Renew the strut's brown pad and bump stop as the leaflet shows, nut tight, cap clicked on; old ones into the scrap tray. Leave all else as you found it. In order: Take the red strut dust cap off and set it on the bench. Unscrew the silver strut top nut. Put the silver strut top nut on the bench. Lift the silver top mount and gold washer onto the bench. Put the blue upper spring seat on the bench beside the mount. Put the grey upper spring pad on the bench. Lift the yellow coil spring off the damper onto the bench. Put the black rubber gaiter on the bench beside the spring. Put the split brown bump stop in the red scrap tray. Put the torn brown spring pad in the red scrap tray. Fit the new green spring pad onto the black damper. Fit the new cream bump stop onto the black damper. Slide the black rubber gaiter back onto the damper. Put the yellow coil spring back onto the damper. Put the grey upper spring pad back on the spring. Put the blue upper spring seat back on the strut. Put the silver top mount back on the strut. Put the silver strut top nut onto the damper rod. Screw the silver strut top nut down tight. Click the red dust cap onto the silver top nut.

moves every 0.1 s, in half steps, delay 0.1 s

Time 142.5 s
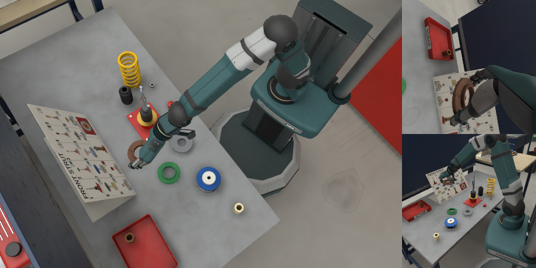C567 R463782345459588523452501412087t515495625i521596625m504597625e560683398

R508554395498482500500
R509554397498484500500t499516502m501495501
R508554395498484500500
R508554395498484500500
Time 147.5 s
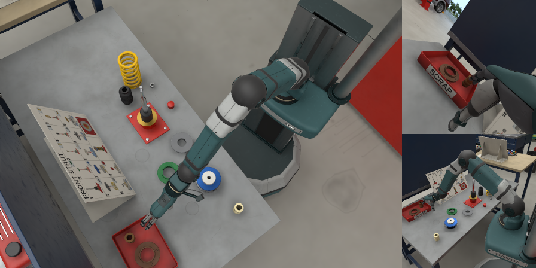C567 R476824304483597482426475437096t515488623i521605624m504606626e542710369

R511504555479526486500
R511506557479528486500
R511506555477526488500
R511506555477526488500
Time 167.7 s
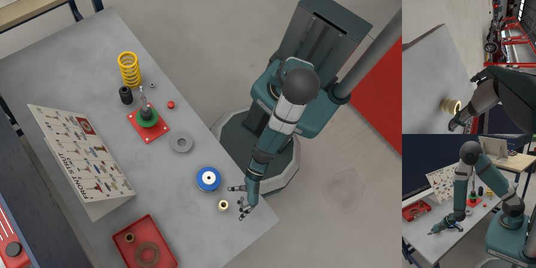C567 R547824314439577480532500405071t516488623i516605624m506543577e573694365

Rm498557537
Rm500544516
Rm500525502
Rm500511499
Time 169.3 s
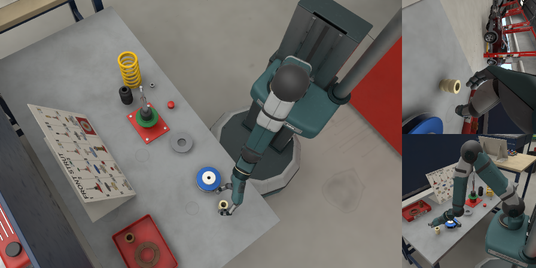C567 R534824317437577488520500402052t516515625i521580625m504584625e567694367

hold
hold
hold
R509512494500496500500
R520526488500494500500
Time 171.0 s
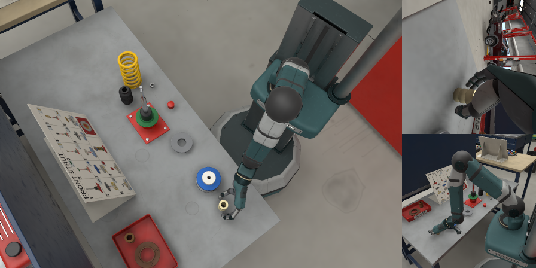C567 R537836314438577485524500403051t515514625i521580625m504580625e564705357

Rt500504500i500495500m500495500
Rt500504500i500495500m500495500
Rt500504500i500495500m500495500
Rt500504500i500495500m500495500
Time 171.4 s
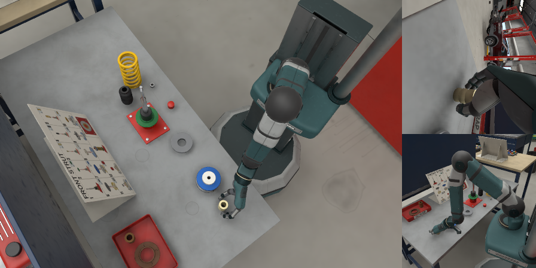C567 R537836314438577485524500403041t515518625i521574625m504574625e564705357

Rt500505500i500495500m500495500
Rt500505500i500495500m500495500
Rt500505500i500494500m500495500
Rt500500499i500499500m500495500
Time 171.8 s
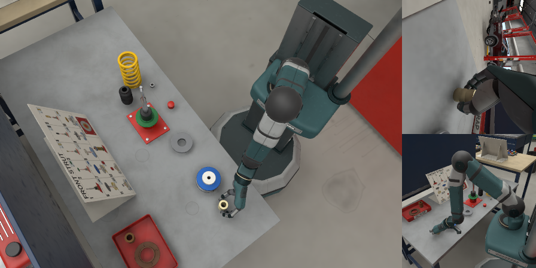C567 R538836314438577485524500403031t515522625i521568626m504568625e564705357

Rt500503499i500497499m500499499
Rt500509498i500494498m500499499
Rt501516497i500491498m500498499
Rt501519496i500489497m500495498
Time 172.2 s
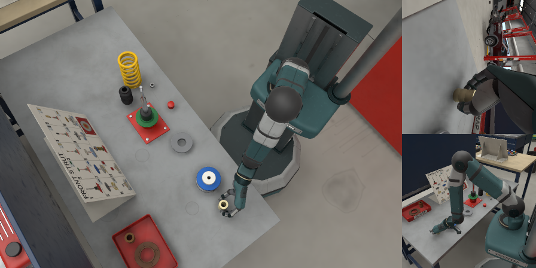C567 R538836314438577485524500403029t515522624i521567625m504566625e564705357

Rt502517496
Ri499488497m500494498
hold
hold
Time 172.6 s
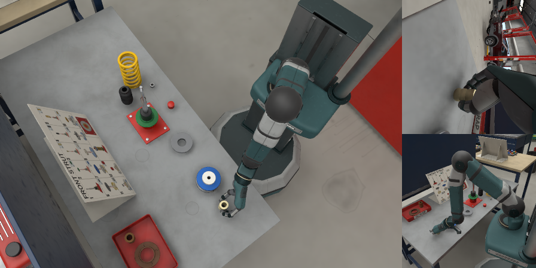C567 R538836314438577485524500403025t515526624i522566625m504565625e564705357

R500482500
R498460502
R495430507500502500500
R487408515500504500500
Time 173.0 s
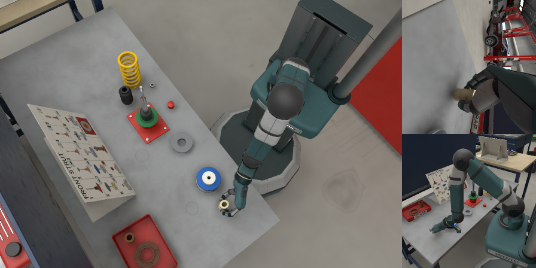C567 R537832314438577485524500403024t516526624i521565626m504565625e566701360

R470404534500510500500
R453412554500518500500
R439426567500522500500
R432434572502524500500
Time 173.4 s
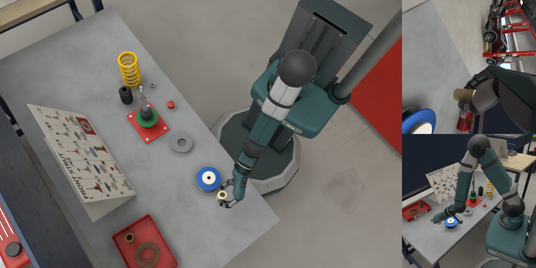C567 R532813321437577489517500401024t516526624i521565626m504565625e571687377

R429436575502526500500
R429436577500526500500
R430438579500526502500
R428438579500528502500
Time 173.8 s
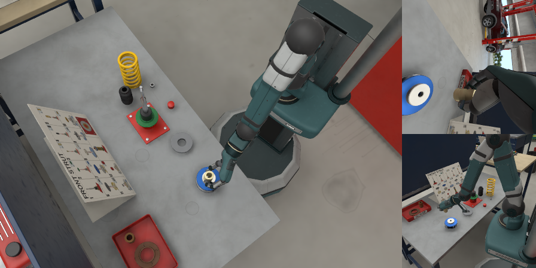C567 R519800335436577500500500400024t516526624i521565626m504565625e576678394

R428438579500528500500
R428436579502528500500
R428436579502526500500
R426436579502526502500t500514497
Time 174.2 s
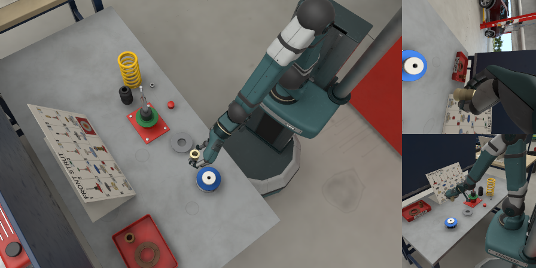C567 R506787351437577512481500402024t516526624i521565626m504565625e583674407

R426438579500526502500
R426436581500526502500
R428436581500526500500
R428436581500526500500
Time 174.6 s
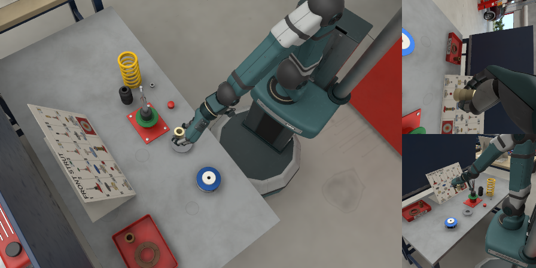C567 R492774366440577523464500407024t515526624i521565626m504564625e590673414

R428436581502524500500
R428438581502524502500
R428436583500522502500
R428438581500522502500
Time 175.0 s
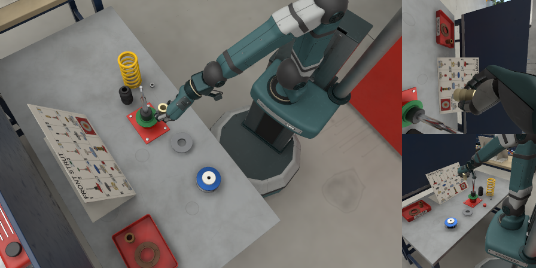C567 R479761382445577533449500414024t515526624i521565626m504564625e592673415

R430444579502520500500
R433456576502518500500
R447486563500516502500
R462516546500512502500
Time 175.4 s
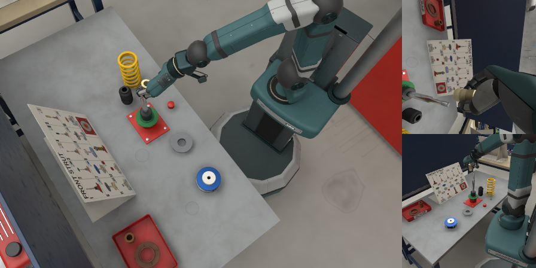C567 R466750397451577540437500422024t515526624i521565626m504564625e588674415

R479536526
R489538514
R497526507
R498510502
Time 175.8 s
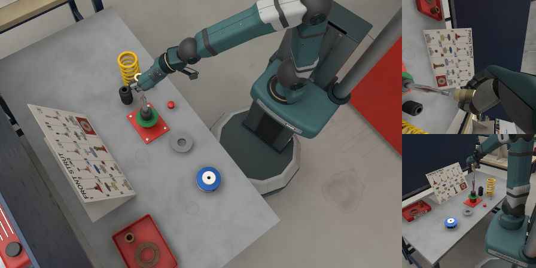C567 R460755403452577543433500426024t515526624i521565626m504564625e581674415

hold
R500500500
hold
hold
hold
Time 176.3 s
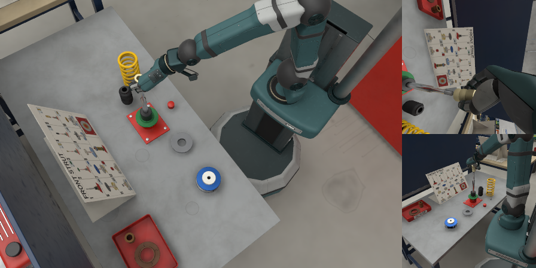C567 R460757404452576543433500426024t515526624i521565626m504564625e581674415

R498510500
R498522500
R498536500
R500544500
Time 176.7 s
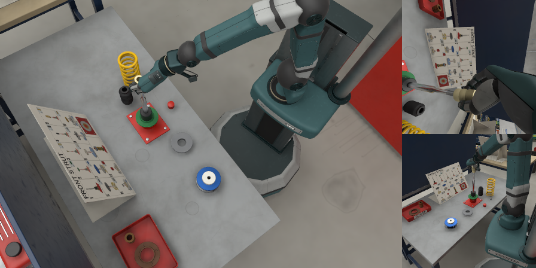C567 R460759404452576543433500426024t515526624i521565626m504564625e580675414

R500562500
R500576500
R500574500
R500560500t502516496m500496499
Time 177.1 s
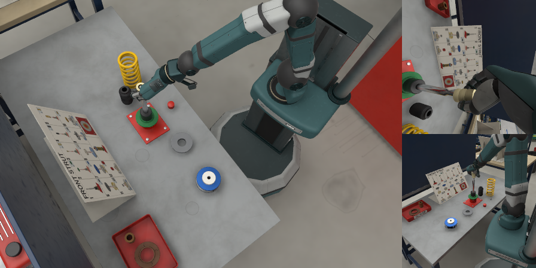C567 R460773404452577543433500426026t515524625i521566626m504565625e573676414

R502556500
R502562500
R500582500
R500596500
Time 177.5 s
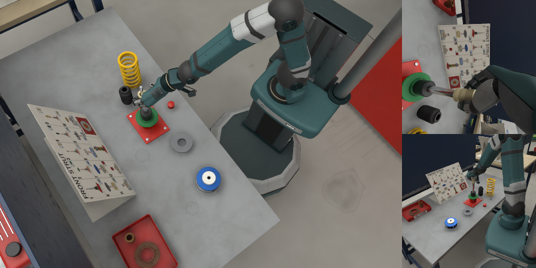C567 R460785404452576543433500426027t515524625i521566626m504565625e564679412

R500594500
R500582500
R502558500
R500536500
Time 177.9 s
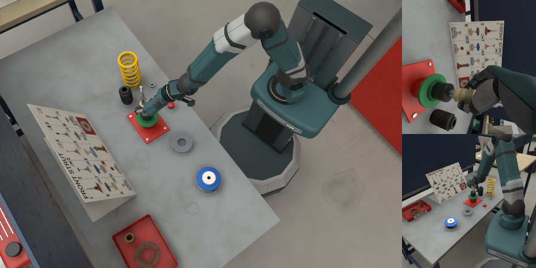C567 R460804404452576543433500426027t515524625i521566626m504565626e550686411

R500516500
hold
hold
Rt501513497i499491497m501497499
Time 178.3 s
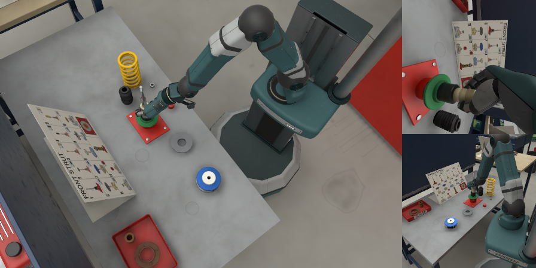C567 R460807404452576543433500426027t515524625i521566626m504565626e547688410

Rt500504499i500497499m500499499
Rt500499500i500501500m500501500
Rt500497500i500503500m500503500
Rt500495500i500505500m500505500
Rt500487499i500515499m500515499
Rt500490500i500512500m500513500
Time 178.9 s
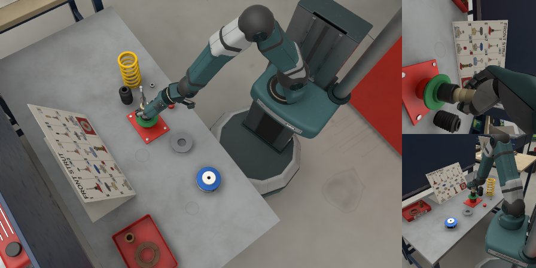C567 R460807404452576543433500426033t515521625i521570626m504568626e547688410

Rt500495500i500507500m500508500
hold
Rt500502500
R502500498
R512494490500498500500
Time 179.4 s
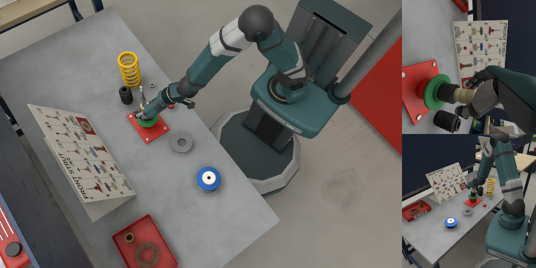C567 R460807404452576543433500426053t515513624i521581626m504580625e547688410

R526486477500494500500
R540472466500492500500
R543456461500490500500
R531434472
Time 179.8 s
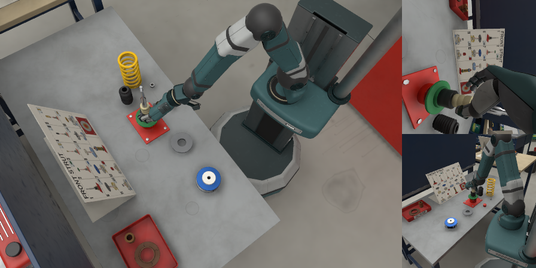C567 R466803399450576541436500423052t515513624i521581626m504580625e551685409

R514414487
R499398504
R487392515500504500500t500494500i500506500m500506500
R473394532500508500500t500489500i500511500m500512500
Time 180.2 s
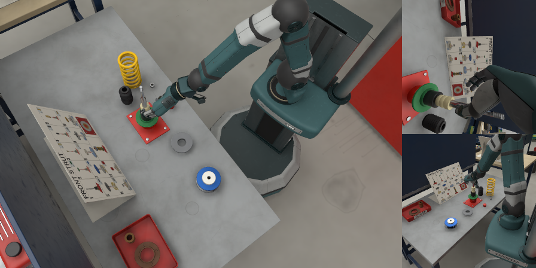C567 R468785397449576540438500422052t515513624i521581626m504580625e567678411

R460404548500512498500
R447428565500516498500m500506500
R436454579500518500500t500497500
R427484589500520502500
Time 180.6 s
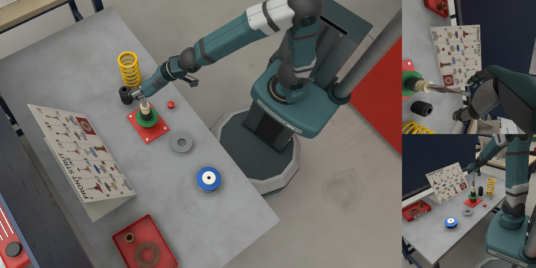C567 R460767407454577544431500428074t515503624i521591626m504592625e575675414

R426508592500518502500
R433540586500516500500
R439564577500514500500
R451586562500512502500
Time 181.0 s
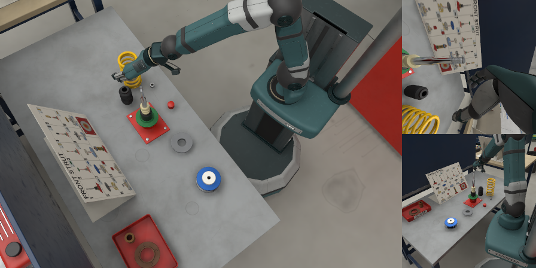C567 R446771424460577550422500437075t515501625i521591626m504592625e563679417

R463600550500508502500
R474610535502506502500
R483614526
R489616514
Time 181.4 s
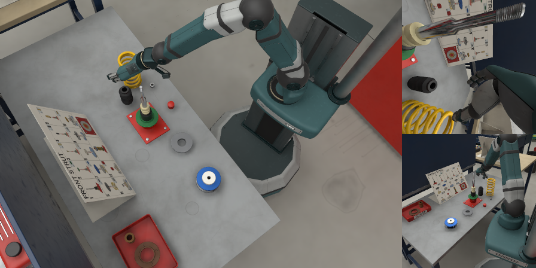C567 R438791434463577552419500442075t515502625i521591626m504592625e547688420

R493610507500502502500
R498586502
R500556500500500500500
R502526500
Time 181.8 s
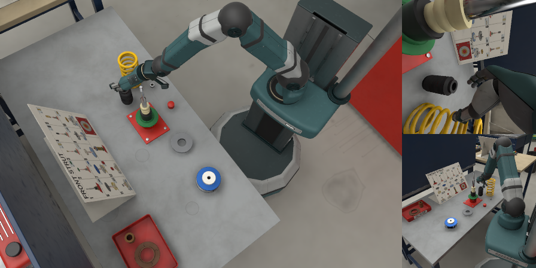C567 R437811436463577552418500443075t515502625i521591626m504592625e534698422

hold
hold
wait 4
R498512492
R497524484500498500500
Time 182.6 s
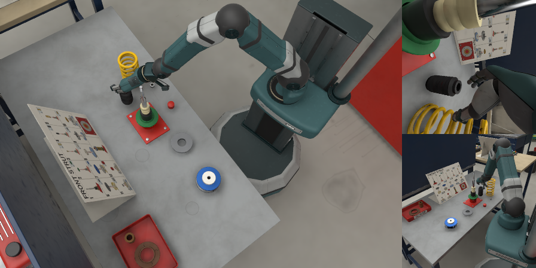C567 R437813436463577553418500442075t515502625i521591626m504592625e532700422

R494540479500496500500
R494548477500496500500
R497550482500496500500
R498544490
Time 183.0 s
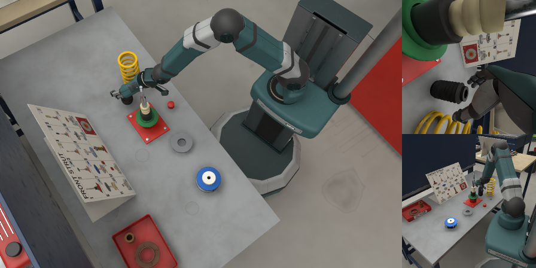C567 R436820432462577552420500441075t515502625i521591626m504592625e528705421

R499534496
R500526498
R502516500
hold
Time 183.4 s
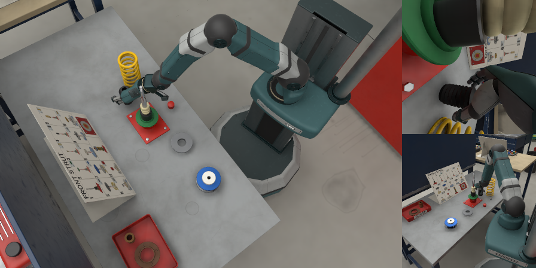C567 R436828431462577551420500440075t515502625i521591626m504592625e524710421

hold
R500500500t500504500i500497500m500495500
hold
Rt500504500i500497500m500495500
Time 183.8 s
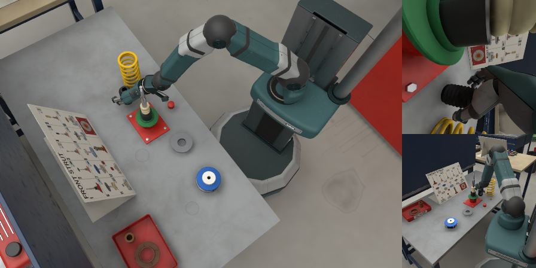C567 R436829431462577551420500440071t515503625i521590626m504589626e524711421

Rt500504500i500497500m500495500
Rt500504500i500496500m500495500
Rt500504500m500495500
Rt500504500i500496500m500495500
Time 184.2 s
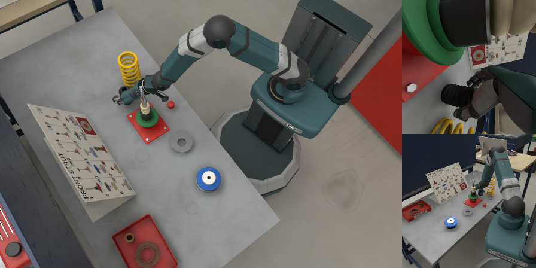C567 R436829431462577551420500440062t515508625i521586626m504583626e524711421

Rt500504500i500496500m500495500
Rt500504500i500496500m500495500
Rt500504500i500496500m500495500
Rt500504500i500495500m500494500
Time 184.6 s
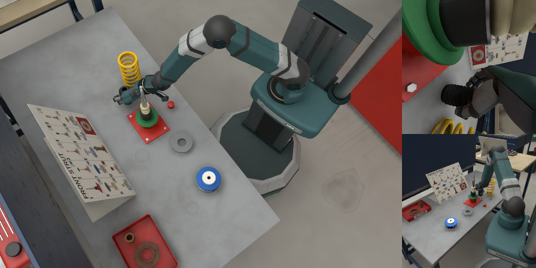C567 R436829431462577551420500440052t515512625i521581626m504577626e524711421

Rt500504500i500495500m500494500
Rt500499500i500495500m500499500
Ri500494500
Ri500494500m500501499
